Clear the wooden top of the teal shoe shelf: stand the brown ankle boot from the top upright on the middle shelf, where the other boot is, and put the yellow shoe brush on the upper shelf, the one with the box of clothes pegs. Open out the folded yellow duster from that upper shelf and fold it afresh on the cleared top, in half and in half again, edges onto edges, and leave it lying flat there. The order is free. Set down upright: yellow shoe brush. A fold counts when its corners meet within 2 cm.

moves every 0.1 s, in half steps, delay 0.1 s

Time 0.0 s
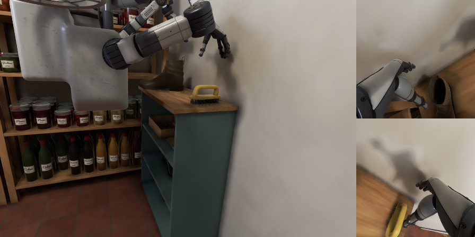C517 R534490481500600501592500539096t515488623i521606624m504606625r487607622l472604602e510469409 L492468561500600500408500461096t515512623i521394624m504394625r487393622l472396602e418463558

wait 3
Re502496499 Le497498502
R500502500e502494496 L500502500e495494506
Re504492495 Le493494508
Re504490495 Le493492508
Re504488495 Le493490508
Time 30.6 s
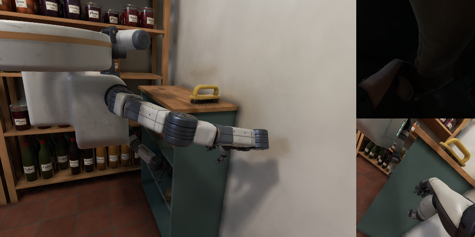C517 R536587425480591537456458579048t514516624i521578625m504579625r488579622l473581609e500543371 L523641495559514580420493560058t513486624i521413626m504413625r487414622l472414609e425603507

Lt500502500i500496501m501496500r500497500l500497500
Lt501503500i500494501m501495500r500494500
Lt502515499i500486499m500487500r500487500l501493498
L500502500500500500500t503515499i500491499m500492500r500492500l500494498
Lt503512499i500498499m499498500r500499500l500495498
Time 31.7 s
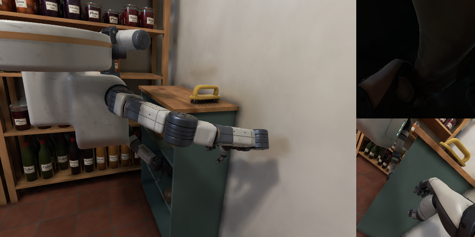C517 R536587425480591537456458579048t514516624i521578625m504579625r488579622l473581609e500543371 L523641495558514580420493560082t515503624i521407626m504406626r487406622l472407608e425603507

Lt499495501
Lt499495500
Lt499495500
L502498499t500495500
hold
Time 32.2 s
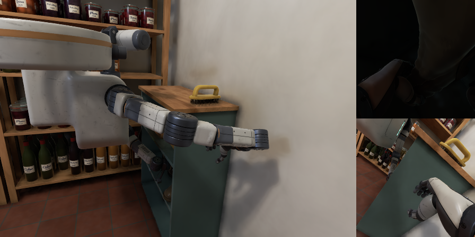C517 R536587425480591537456458579048t514516624i521578625m504579625r488579622l473581609e500543371 L523641495558514580420493560079t515500624i521407626m504406626r487406622l472407608e425603507

hold
hold
L500498500
L499498498t499497500
L494498492
L489498485
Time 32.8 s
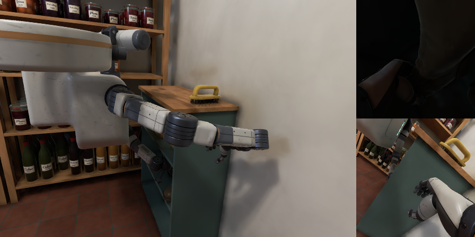C517 R536587425480591537456458579048t514516624i521578625m504579625r488579622l473581609e500543371 L523641495558514580420493560077t516499624i521407626m504406626r487406622l472407608e425603507

L481498474t499498500e494502492
L472498461t500498500i500504500m500504500r500504500l500501501e491502487
L460500455t501489500i500505500m500503499
L451500454t502472498i499513500m500507499
L441498454t500501500i500501500m500502500
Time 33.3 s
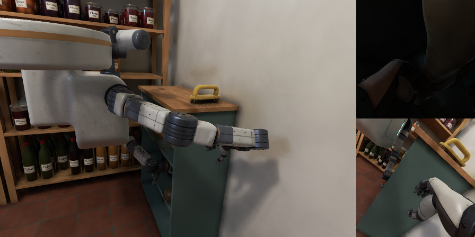C517 R536587425480591537456458579048t514516624i521578625m504579625r488579622l473581609e500543371 L516640487559514580420493560070t515495624i521410626m504409626r487409622l472408608e422603504

L433498455t499500500i500503500m500505500r500505500l500506501
L431502466495498504500t499501500i500510499m500512500r500511500l500515501
L434506477489496505500t500497500i500511500r500511500
L444510494481494509500t500497500i500505500m500507500r500511500l500504500e460500509
L453514510474492512500t500497500i500503500m500504500r500505500l500502500
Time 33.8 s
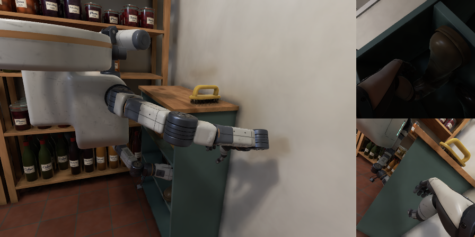C517 R536587425480591537456458579048t514516624i521578625m504579625r488579622l473581609e500543371 L499641477557519580420494559046t515484624i521423625m504421625r487419622l472421609e410604500

L460516517468490514500t501496500i500503500m500501500r500504500
L464518519466490515500t502481496i500511498m500505499
L467516519466492515500t500495500i500503500m500502500
L470514520468492514500t500503500i500498500m500501500
L471514521468490514500
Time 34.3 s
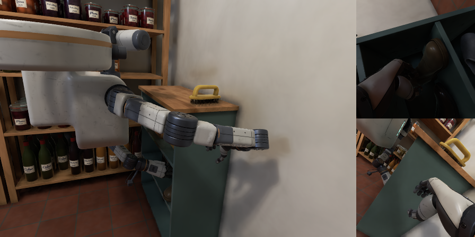C517 R536587425480591537456458579048t514516624i521578625m504579625r488579622l473581609e500543371 L487646480547548574416500554028t516472623i521431625m504427625r487425622l472423609e399603505

L471514521468492514500
L471514521467492512500
L469514522464492512500
L468514524465492510500
L464514526465494510500
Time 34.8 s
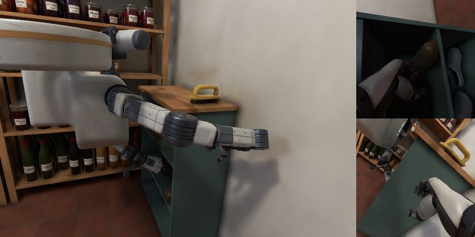C517 R536587425480591537456458579048t514516624i521578625m504579625r488579622l473581609e500543371 L479651486534575557411505546040t515481624i521426625m504426625r487425622l472423609e392600514

L461514528466494508500
L458516531465492506500
L452518530465490503500
L450516529467488499500
L446516527468484496500
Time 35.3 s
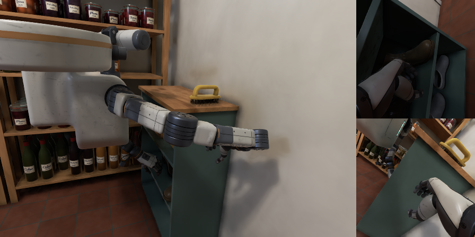C517 R536587425480591537456458579048t514516624i521578625m504579625r488579622l473581609e500543371 L467656492526591531408514537040t515481624i521426625m504426625r487425622l472423609e383591527

L447514526469480495500
L449514522471476494500
L451512518472474493500e440472455
L453510514477474492500e442476441
L457508512480476493500e454478444
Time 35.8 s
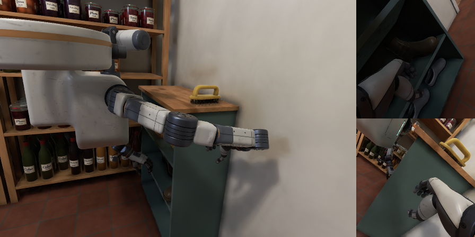C517 R536587425480591537456458579048t514516624i521578625m504579625r488579622l473581609e500543371 L453659498527596509404526513040t515481624i521426625m504426625r487425622l472423609e368582525

L469508508484480495500e474486467
L481504504490486497500e489492488
L492500503496494498500e496496498
Le500498500
hold
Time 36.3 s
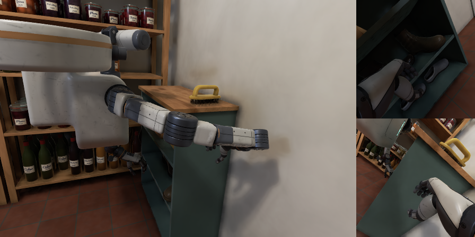C517 R536587425480591537456458579048t514516624i521578625m504579625r488579622l473581609e500543371 L446661500530595502405530495040t515481624i521426625m504426625r487425622l472423609e361578518

hold
hold
R500496500 L500496500
R500488500e500488500 L500488500e500490500
R500478500e500476500 L500480500e500480500
R500472500e500468500 L502472499e502470499
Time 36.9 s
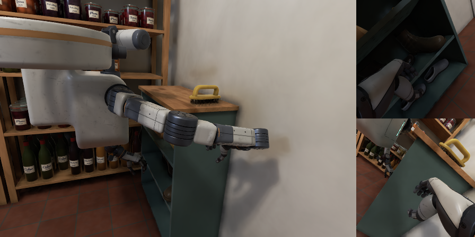C517 R536586425480591537456458579048t514516624i521578625m504579625r488579622l473581609e500542371 L446660500530595502405530495040t515481624i521426625m504426625r487425622l472423609e361577518

R500466500e500464500 L502464499e502464499
R500458500e499460498 L500456500e500458500
R500450500e499456498 L500448500e494452499
R500450500e499456498 L500450500e496454498
R500454500e499456498 L500454500e499456498
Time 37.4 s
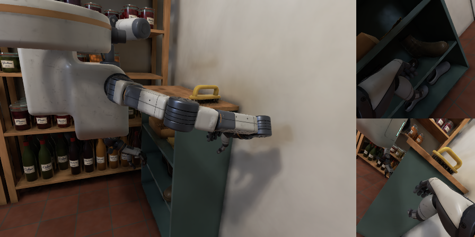C517 R536575425480591537456458579048t514516624i521578625m504579625r488579622l473581609e500531371 L446648500530595501405530495040t515481624i521426625m504426625r487425622l472423609e361566518

R500458500e500456500 L500458500e500458500
R500458500e500458500 L500458500e500460500
R500462500e500462500 L500464500e500462500
R500460500e500460500 L500460500e500460500
R500458500e500458500 L500458500e500458500
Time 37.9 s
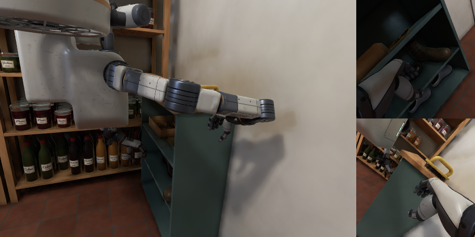C517 R536563425480591537456458579048t514516624i521578625m504579625r488579622l473581609e500520371 L446637500530595502405530495040t515481624i521426625m504426625r487425622l472423609e360555517

R500460500e500460500 L500460500e500460500
R500462500e500462500 L500462500e500462500
R500464500e500462500 L500462500e500462500
R500462500e500462500 L500462500e501462502
R500462500e500462500 L500462500e503462500
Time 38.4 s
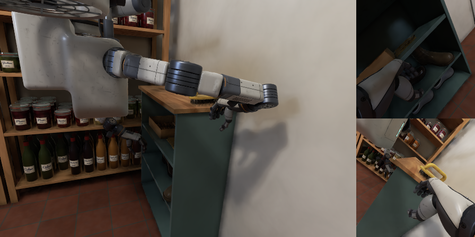C517 R536552425480591537456458579048t514516624i521578625m504579625r488579622l473581609e499509371 L446626500530595502405530495040t515481624i521426625m504426625r487425622l472423609e360544517

R500460500e500460500 L501460502e502460499
R500458500e500458500 L500458500e499458498
R500458500e500458500 L500460500e500460500
R500460500e500460500 L500460500e500460500
R500460500e500460500 L500458500e500460500
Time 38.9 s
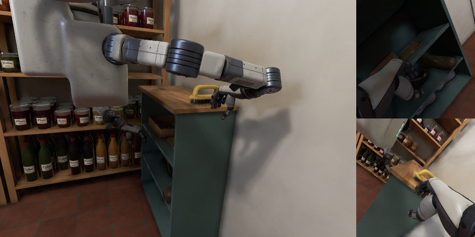C517 R536541425480591537456458579048t514516624i521578625m504579625r488579622l473581609e499497371 L446615500530595502405530495040t515481624i521426625m504426625r487425622l472423609e360532517

R500462500e500460500 L500460500e501460502
R500458500e500460500 L500460500e500460500
R500460500e500460500 L500462500e502462499
R500462500e500460500 L500462500e502462499
R500462500e500460500 L500460500e503460500
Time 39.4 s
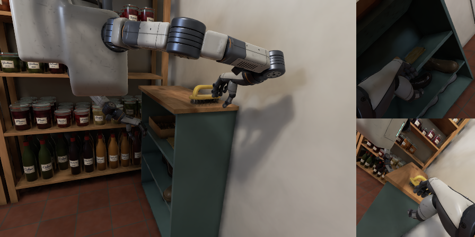C517 R536530425480591537456458579048t514516624i521578625m504579625r488579622l473581609e499486371 L446604500530595502405530495040t515481624i521426625m504426625r487425622l472423609e360521517

R500456500e500458500 L500456500e500458500
R500458500e500458500 L500458500e500460500
R500464500e500460500 L500464500e503462500
R500468500e501460502 L500468500e507464502
R500476500e501468502 L500476500e507472502
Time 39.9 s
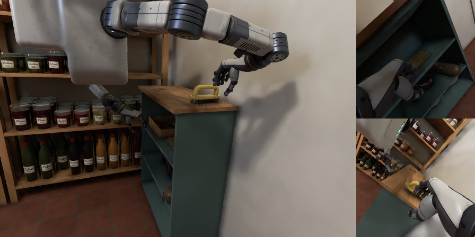C517 R536519425480591537456458579048t514516624i521578625m504579625r488579622l473581609e499475371 L446593500530595502405530495040t515481624i521426625m504426625r487425622l472423609e361510518

R500488500e500484500 L500486500e503484500
R500496500 Le500494500
hold
hold
R499494508t501503500i500499500r500499500l500499500 L508500501
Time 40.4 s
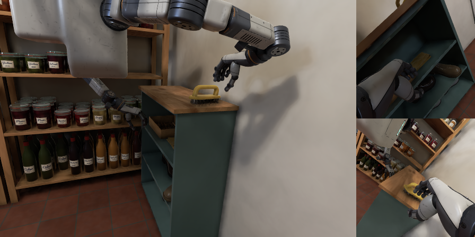C517 R536516425480591537456458579048t514516624i521578625m504579625r488579622l473581609e500471371 L446589500530595502405530495040t515481624i521426625m504426625r487425622l472423609e361506518

R499492518t501509500i500495500m500498500 L517500503
R498490531t501504500i500498500m500499500 L529504506
R496486542t500498500i500500501m500499500 L543506508
R496484555i500502500 L554506513500502500500
R494482564 L561506512
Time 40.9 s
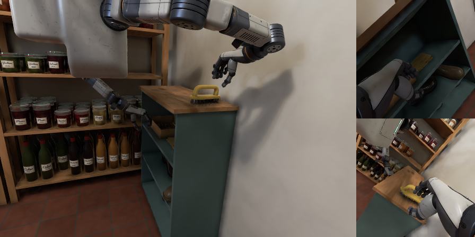C517 R536513433480591537456458579043t515519624i521577626m504578625r488578622l473580609e501471372 L454590501530595501405531495040t515481624i521426625m504426625r487425622l472423609e364510515

R494482566 L562506514
R496482565 L562508514500502500500
R493486562 L564508513
R490492561 L562508514
R489498560 L555506512502502499500
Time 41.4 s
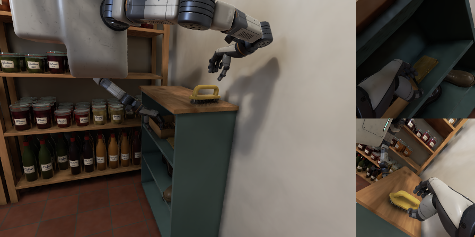C517 R534509451479591537456458579046t515517624i521577625m504578625r488578622l473580609e505470378 L471593505531595501405531497040t515481624i521426625m504426625r487425622l472423609e378518524

R487502557 L549504509
R488504548 L535502507
R489504540 L522502504
R492504530 L511500502
R494502519 L503500500
